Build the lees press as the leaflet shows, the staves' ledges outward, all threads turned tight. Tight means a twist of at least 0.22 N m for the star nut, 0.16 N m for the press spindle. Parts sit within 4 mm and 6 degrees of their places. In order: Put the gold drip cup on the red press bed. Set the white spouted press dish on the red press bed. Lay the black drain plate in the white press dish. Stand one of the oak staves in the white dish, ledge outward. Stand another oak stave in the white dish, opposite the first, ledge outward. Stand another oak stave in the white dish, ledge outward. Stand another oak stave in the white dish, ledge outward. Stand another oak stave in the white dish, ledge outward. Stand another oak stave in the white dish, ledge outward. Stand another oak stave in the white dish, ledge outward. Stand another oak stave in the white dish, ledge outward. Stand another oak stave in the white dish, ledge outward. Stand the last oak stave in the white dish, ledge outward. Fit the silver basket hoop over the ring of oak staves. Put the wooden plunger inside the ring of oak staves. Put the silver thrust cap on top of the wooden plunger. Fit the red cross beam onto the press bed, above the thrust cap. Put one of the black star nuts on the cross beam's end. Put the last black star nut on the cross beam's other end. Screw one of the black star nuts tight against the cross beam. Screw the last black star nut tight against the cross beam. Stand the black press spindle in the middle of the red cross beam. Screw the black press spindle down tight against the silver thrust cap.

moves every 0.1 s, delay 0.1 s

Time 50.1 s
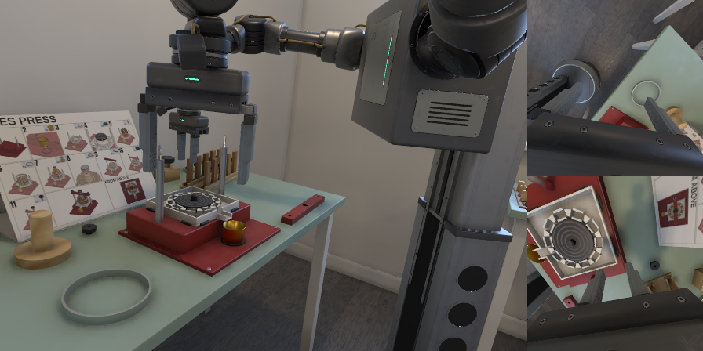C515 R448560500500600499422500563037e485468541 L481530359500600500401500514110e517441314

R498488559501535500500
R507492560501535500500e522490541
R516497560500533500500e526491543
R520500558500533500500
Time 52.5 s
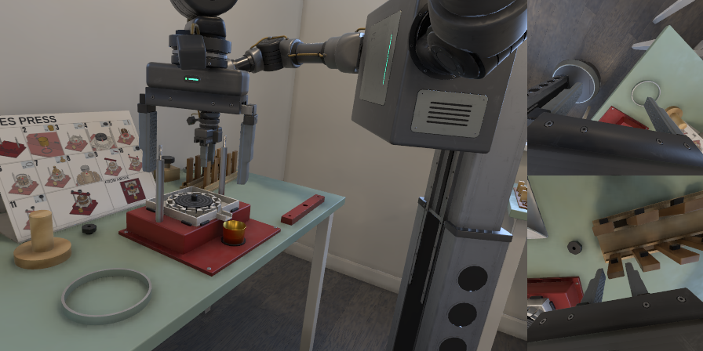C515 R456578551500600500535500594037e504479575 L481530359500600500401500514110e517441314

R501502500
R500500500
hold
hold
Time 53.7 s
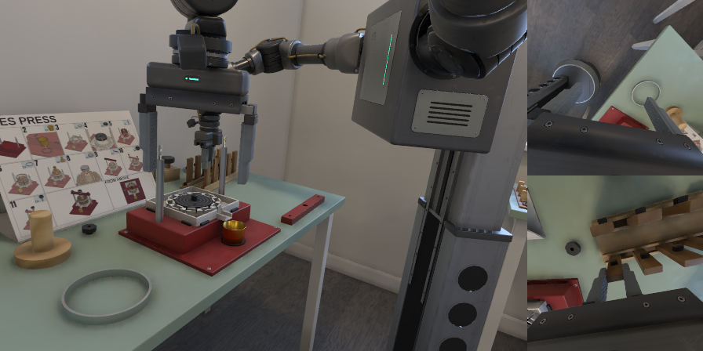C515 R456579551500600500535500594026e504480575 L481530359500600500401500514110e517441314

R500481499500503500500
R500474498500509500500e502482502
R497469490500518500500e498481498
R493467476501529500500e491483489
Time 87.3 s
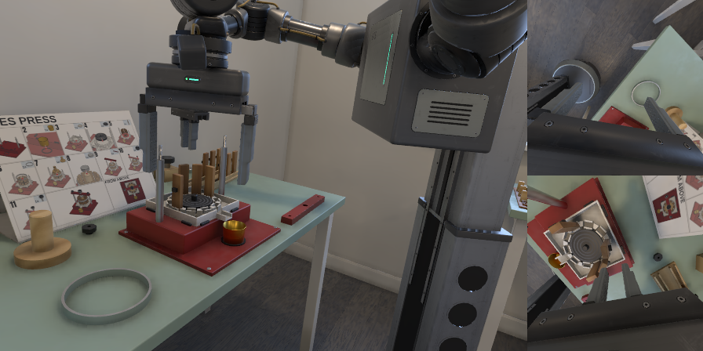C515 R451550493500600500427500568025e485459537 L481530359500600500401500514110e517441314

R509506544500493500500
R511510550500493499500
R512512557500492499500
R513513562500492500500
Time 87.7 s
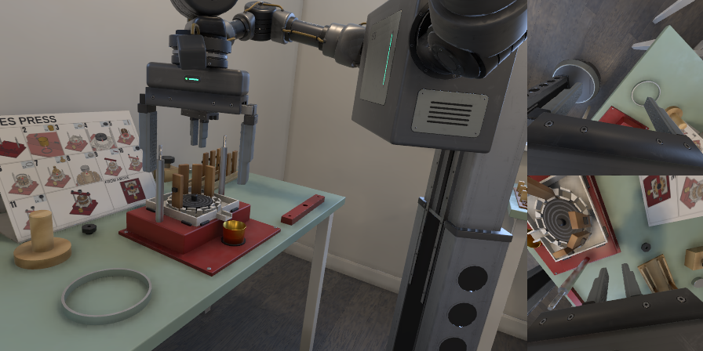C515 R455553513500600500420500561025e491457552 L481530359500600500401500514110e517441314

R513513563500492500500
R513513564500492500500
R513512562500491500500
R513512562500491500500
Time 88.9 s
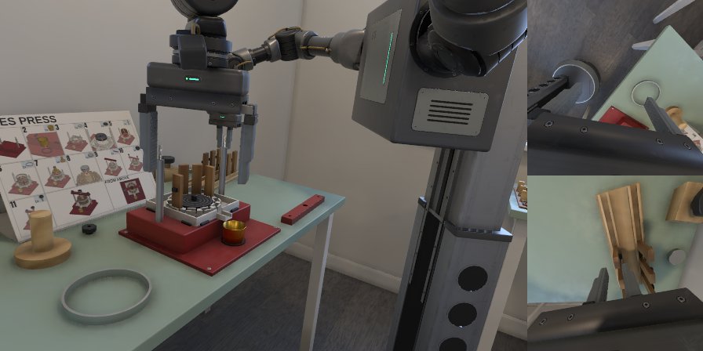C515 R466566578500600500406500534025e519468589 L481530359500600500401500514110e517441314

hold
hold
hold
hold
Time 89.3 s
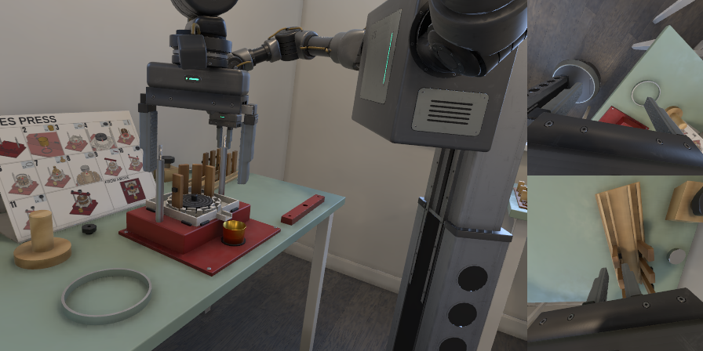C515 R466566578500600500406500534025e519468589 L481530359500600500401500514110e517441314

R499506499
R498513500
R498521500
R498525500
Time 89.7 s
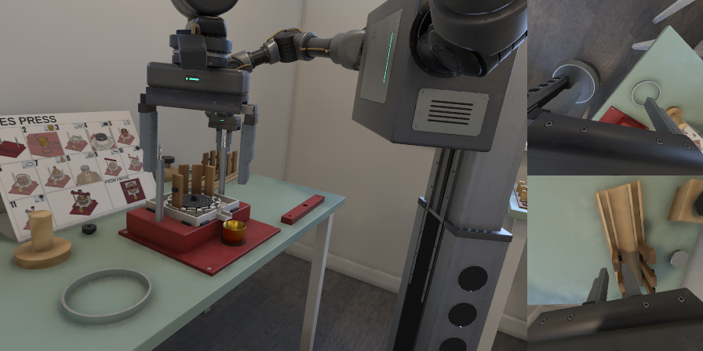C515 R466570578500600500406500534025e518470589 L481530359500600500401500514110e517441314

R500524500
R500517500
R500508500
R500502500
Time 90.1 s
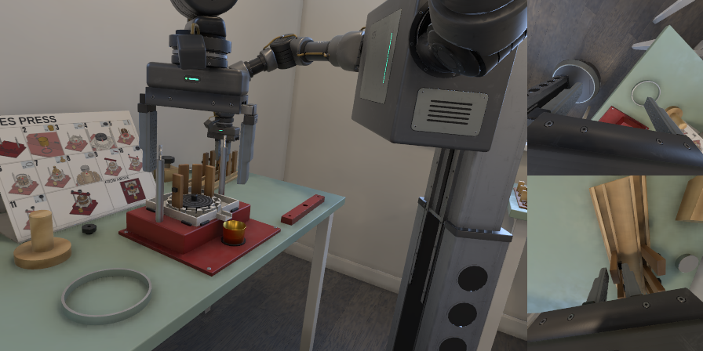C515 R466578578500600500406500534025e516475587 L481530359500600500401500514110e517441314

hold
hold
hold
R500500500500501500475
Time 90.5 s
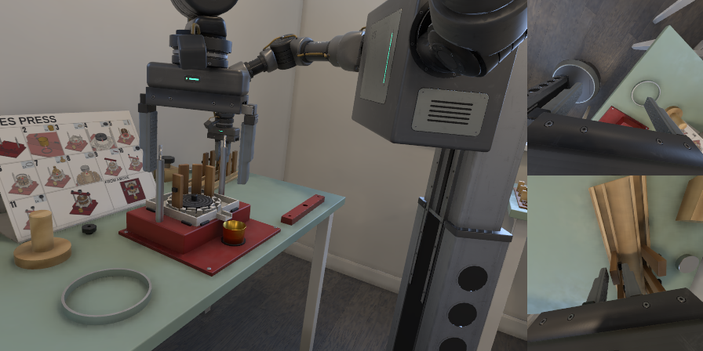C515 R466579578500600500406500534025e516475587 L481530359500600500401500514110e517441314

hold
hold
hold
hold
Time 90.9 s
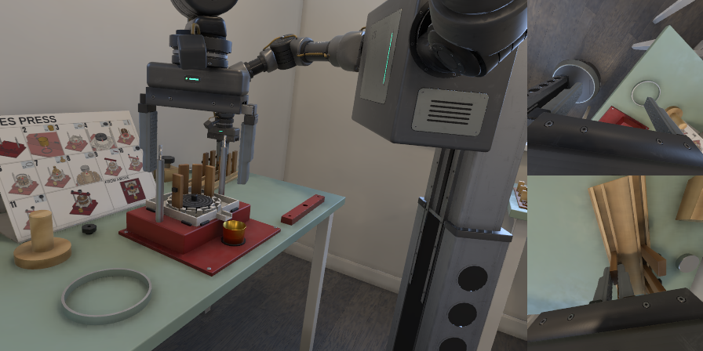C515 R465579578500600500406500535011e516476587 L481530359500600500401500514110e517441314

hold
R500496500
R500490500
R501483498
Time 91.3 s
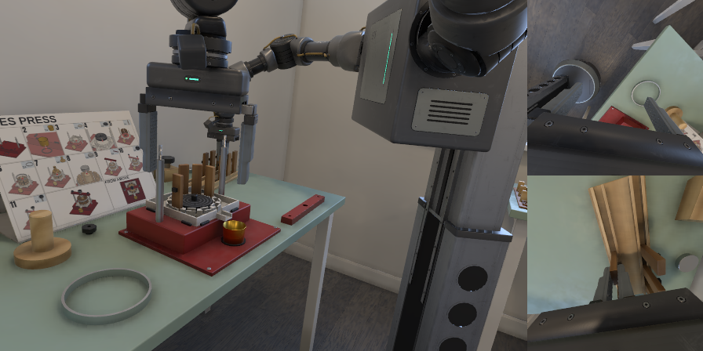C515 R465578578500600500406500535011e516475587 L481530359500600500401500514110e517441314

R501477493500499500500
R501477486
R501481480
R501485476500499500500
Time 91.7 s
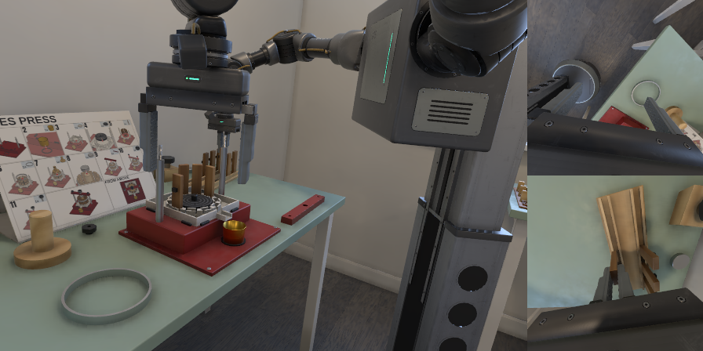C515 R466569573500600500406500534011e518471588 L481530359500600500401500514110e517441314

R501487474
R501487473
R502487471
R502485465499499500500e491489491
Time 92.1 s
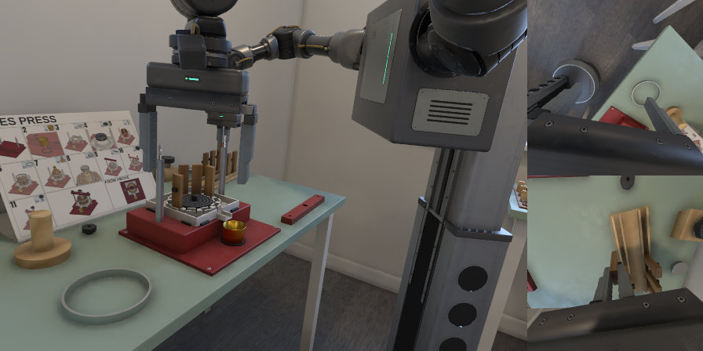C515 R467564564500600501406500533011e516467587 L481530359500600500401500514110e517441314

R503481455e486486486
R503477448500499500500e483485483
R502475442500498500500e479484478
R499476442e475484471
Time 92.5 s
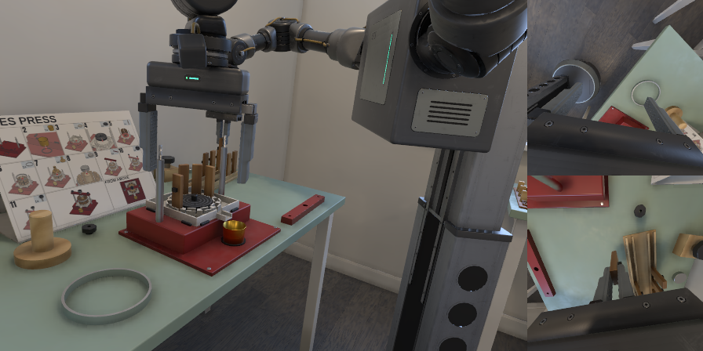C515 R468555543499600500405499532011e511462582 L481530359500600500401500514110e517441314

R495476443500498499500
R489475444e473477460
R483475446499499500500e475473455
R477474447499499500500e477477453
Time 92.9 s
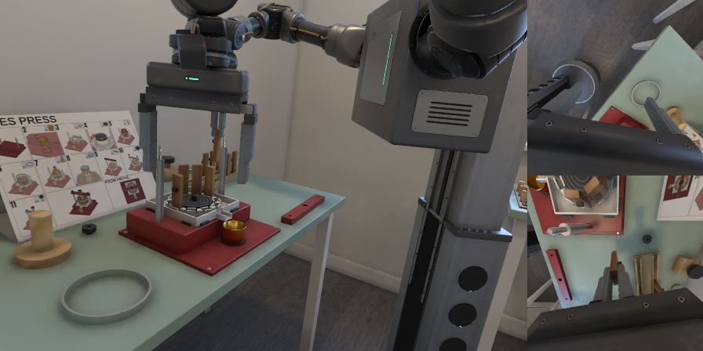C515 R466544518500600500404500530011e500454567 L481530359500600500401500514110e517441314

R474475448499498500500e479482451
R473476449e481486450
R474477453500499500500e485487451
R476482456500499500500e489485449
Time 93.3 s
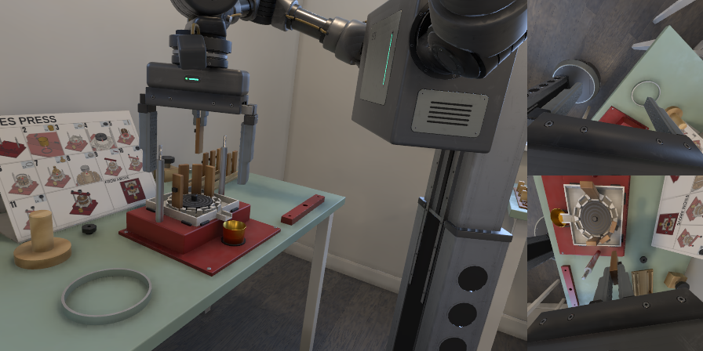C515 R456534496500600499404501528011e492446546 L481530359500600500401500514110e517441314

R478489461500498501500e492488453
R480500466
R484517473500499501500
R489532481500498500500
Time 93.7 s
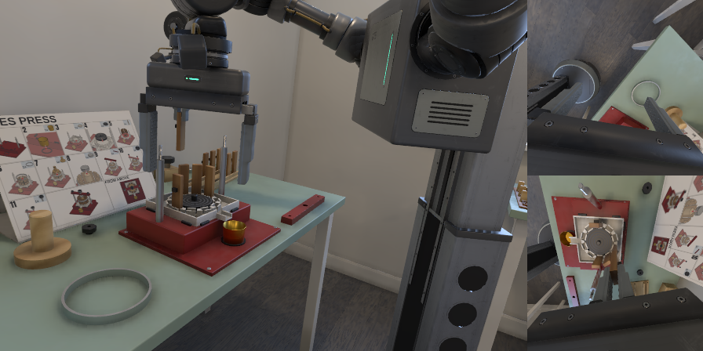C515 R448530481500600500403500526011e488442525 L481530359500600500401500514110e517441314

R494540491
R498545498
R500547500499499501500
R501540500
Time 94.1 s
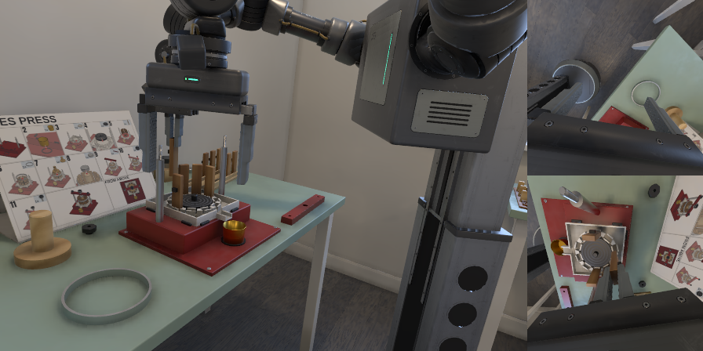C515 R445549476500600500403500524011e484453518 L481530359500600500401500514110e517441314

R501529500
R500515500
R500505500
hold
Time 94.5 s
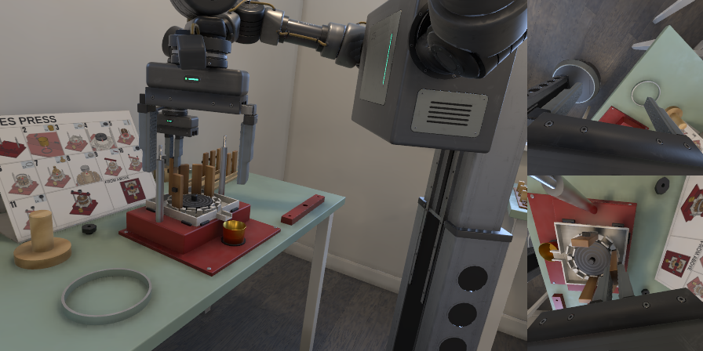C515 R445559476500600499403500523011e482462518 L481530359500600500401500514110e517441314

hold
hold
hold
R500501500500499500500
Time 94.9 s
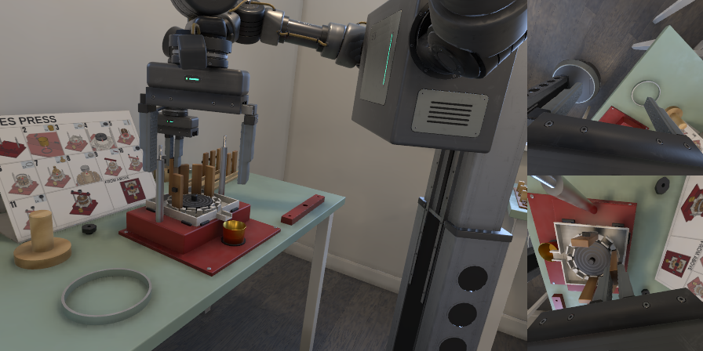C515 R445559476500600499403500523011e482462518 L481530359500600500401500514110e517441314

R501503500501498500500
R501504500
R500505500
R500507500
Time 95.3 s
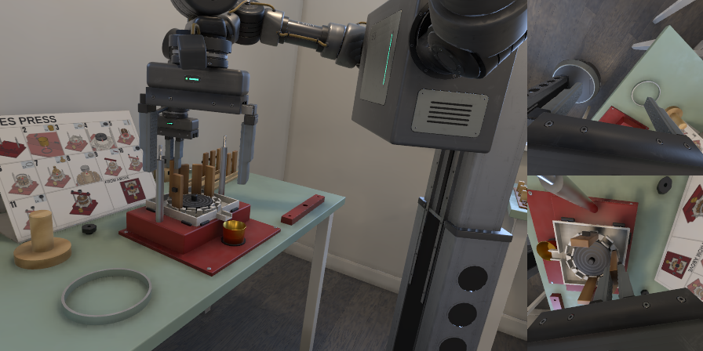C515 R445561476500600500402500522011e482463517 L481530359500600500401500514110e517441314

R500509500
R500510500
R500510500
hold
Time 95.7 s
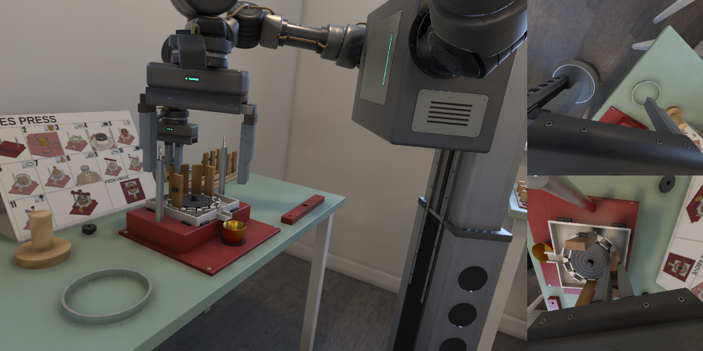C515 R445565476500600500402500522011e481465517 L481530359500600500401500514110e517441314

hold
R501501501500500500514
hold
hold
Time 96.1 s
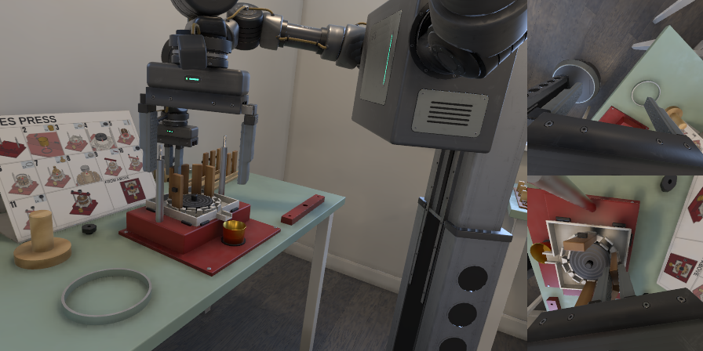C515 R445566476500600500402500522021e481466516 L481530359500600500401500514110e517441314

hold
R500498500
R500492500
R500486500
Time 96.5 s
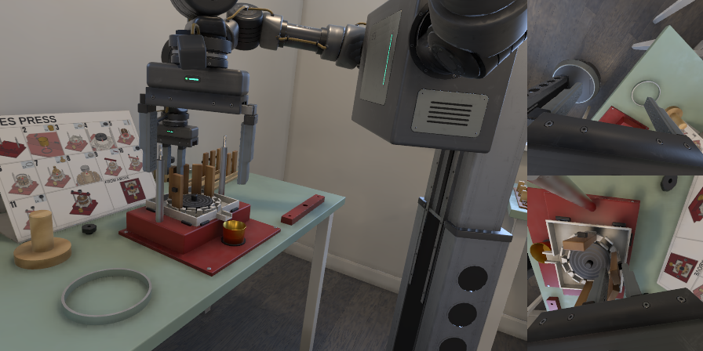C515 R445565476500600500402500522025e481466517 L481530359500600500401500514110e517441314

R500482500
R500482501500502500500
R500484505500510500500
R501488511500518500500
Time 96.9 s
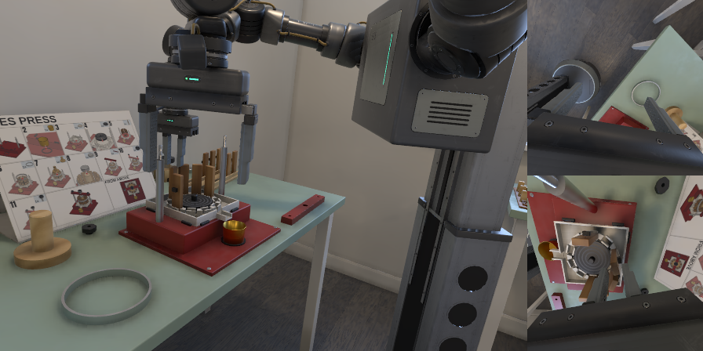C515 R445558476500600500403500524025e482462518 L481530359500600500401500514110e517441314

R502494520500524500500
R502498529500528500500
R503502536499532500500
R503503542499535500500
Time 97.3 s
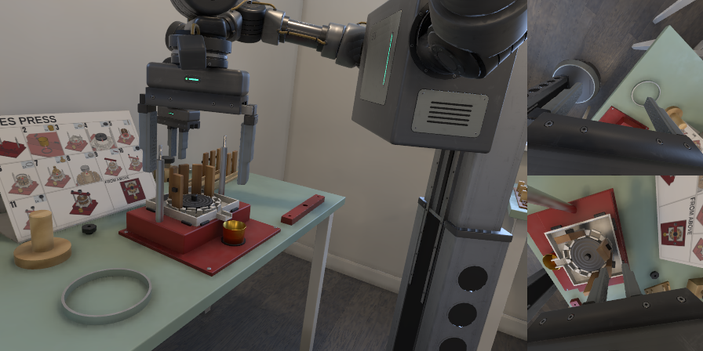C515 R445556486500600500419500558025e483461526 L481530359500600500401500514110e517441314

R504505547500539500500
R504505550500542500500
R504506552500544500500
R504506551500543500500e515504536
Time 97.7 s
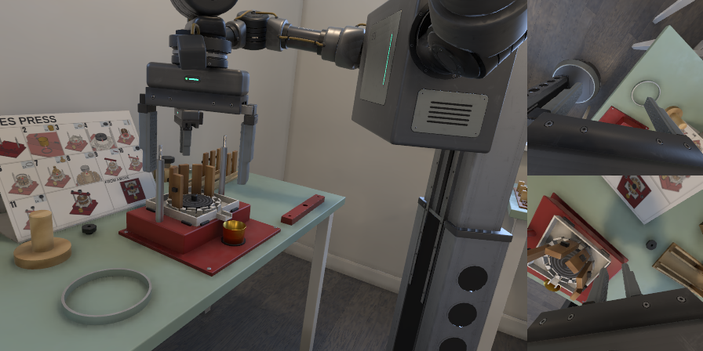C515 R446558506499600500465500594025e486465544 L481530359500600500401500514110e517441314

R504506552500544500500e516500533
R504505551500544500500
R504505552500544500500
R504505552500544500500
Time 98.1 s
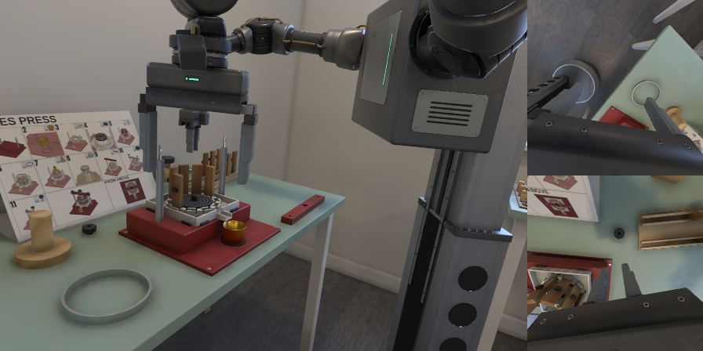C515 R447560528499600500530500596025e493467559 L481530359500600500401500514110e517441314

R504506551500543500500
R504506552500543499500
R504505552500544500500
R503505551501543500500e513501516
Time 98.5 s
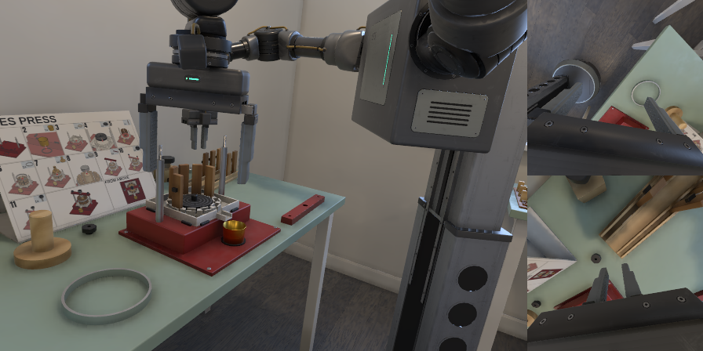C515 R448562548500600500576500565025e500472571 L481530359500600500401500514110e517441314

R504505552501543500500e512500514
R503505551500543500500e510503512
R504506546500540500500e509510509
R503504541501535500500e506509505
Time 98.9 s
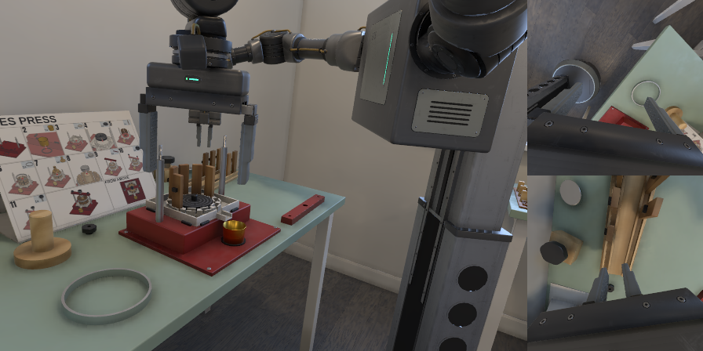C515 R449565572500600499600500498025e505473577 L481530359500600500401500514110e517441314

R502503530501525500500
R501501518500515500500
R501501507500507500500
hold
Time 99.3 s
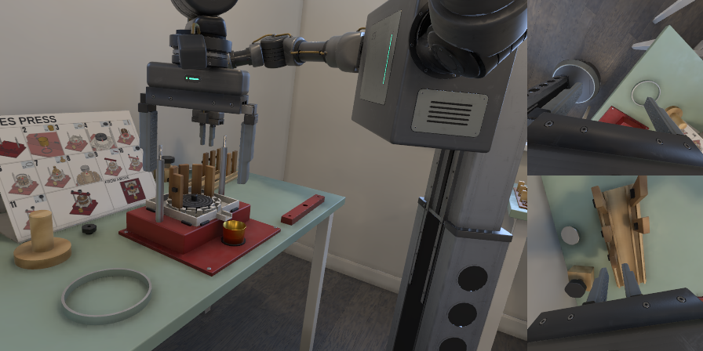C515 R450566583500600500594500467025e507476579 L481530359500600500401500514110e517441314

R500500500
hold
hold
hold
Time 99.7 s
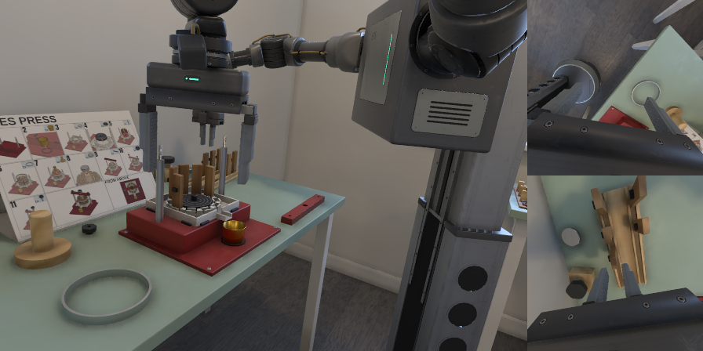C515 R450566584500600500594500465025e507476579 L481530359500600500401500514110e517441314

R499506500
R499513501
R499521501500501500500
R499526501
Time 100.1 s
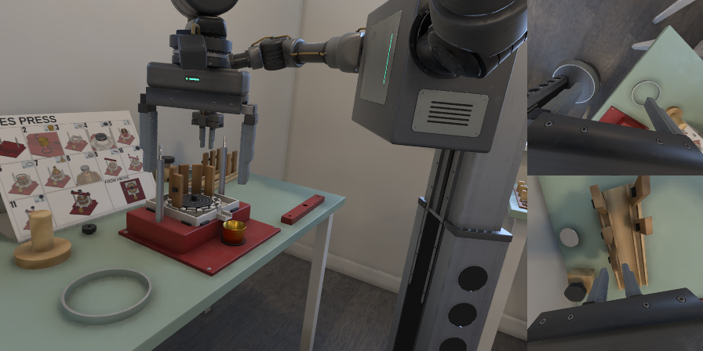C515 R449570584500600500594500465025e506478578 L481530359500600500401500514110e517441314

R500524501
R500517500
R500508500
R500502500
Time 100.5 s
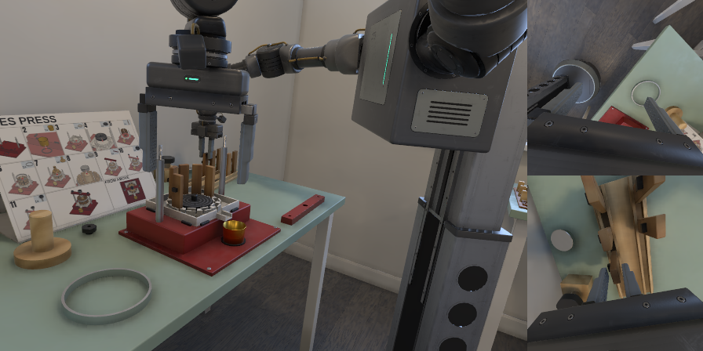C515 R449579584500600500594499465025e505484576 L481530359500600500401500514110e517441314

hold
hold
hold
R500500500500500501475
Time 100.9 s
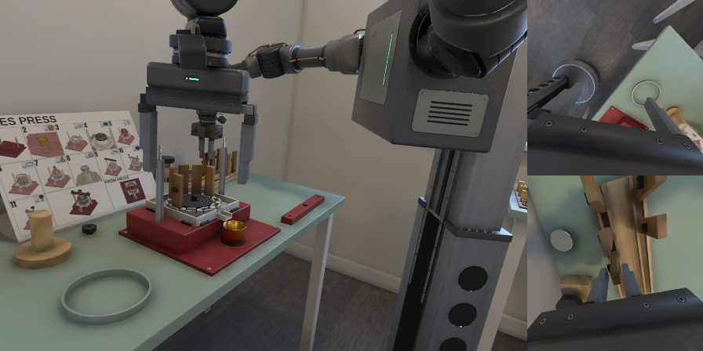C515 R449579584500600500594500465025e505485576 L481530359500600500401500514110e517441314

hold
R501499500500500500500
hold
R500500500
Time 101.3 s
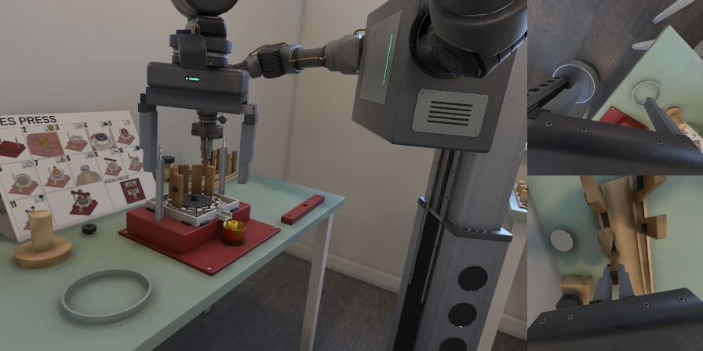C515 R449579584500600500594500465011e505485576 L481530359500600500401500514110e517441314

hold
R500496500
R500489500
R500482497500499500500
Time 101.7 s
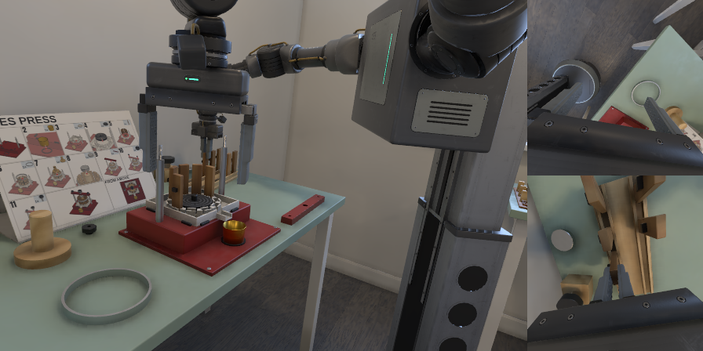C515 R449578584500600500594500465011e505484576 L481530359500600500401500514110e517441314

R500476492500498500500
R500476485500497500500
R499480479500496500500
R499483474500496500500
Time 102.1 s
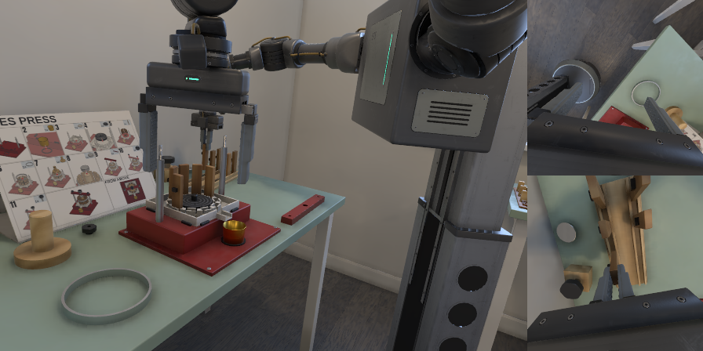C515 R449569580499600500595501468011e507479578 L481530359500600500401500514110e517441314

R498485473500496500500e497484497
R498485470500496499500e494480495
R499485466500495499500
R499482459500494500500e493484491
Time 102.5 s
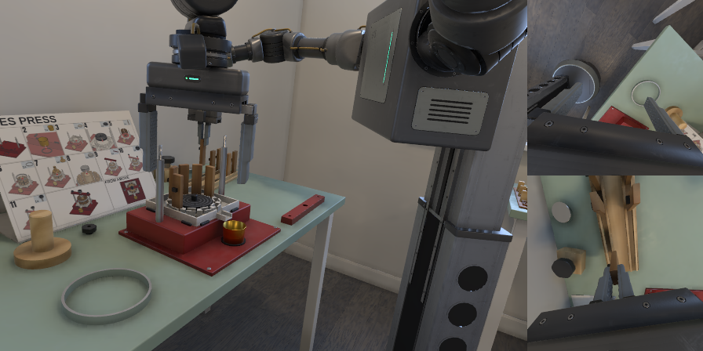C515 R449563569499600500596501473011e506472577 L481530359500600500401500514110e517441314

R497476451499493500500e489477485
R497474444499492500500e485477479
R497474441500492500500e484476475
R496473441500492500500e483477472
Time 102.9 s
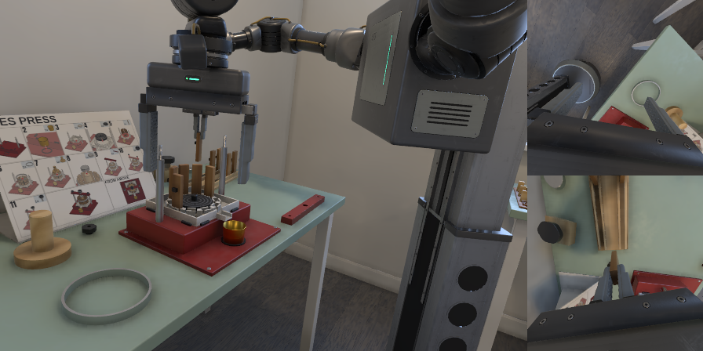C515 R448552546499600500599501484011e502464571 L481530359500600500401500514110e517441314

R497473441500492499500e483476468
R497474441499492499500e484474464
R497474443499492500500e485477463
R497473443500492500500e487478461
